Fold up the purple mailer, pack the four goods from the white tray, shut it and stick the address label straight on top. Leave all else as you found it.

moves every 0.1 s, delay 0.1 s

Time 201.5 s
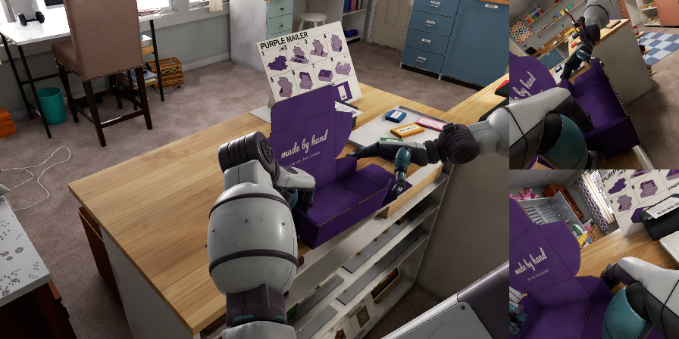C535 R575654464429544444439503579119t522474644i529642646m506643646e738597465 L522654421504600504428505431005t522458653i530435654m506431654e508633299

R500501499e502510492
Re503512490
Re503513489
Re503514488
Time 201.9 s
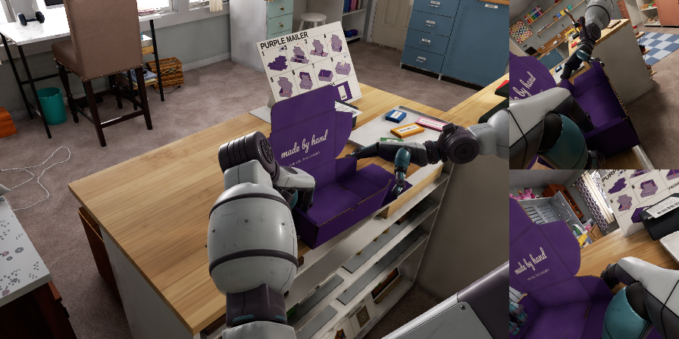C535 R575654464429544444439503579119t522474644i529642646m506643646e739602461 L522653421504600504428505431005t522459653i530435654m506431654e508633299

Re503517485
Re503519482
Re502522479
Re501527475 L500501500
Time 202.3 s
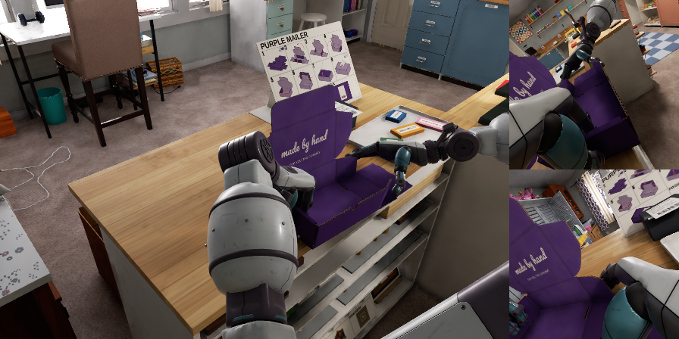C535 R575654464429544444439503579119t522474644i529642646m506643646e740610454 L522654421504600504428505431005t522459653i530435654m506431654e508632299

Re500531471
Re497533468
Re495535464
R500500500e491537461
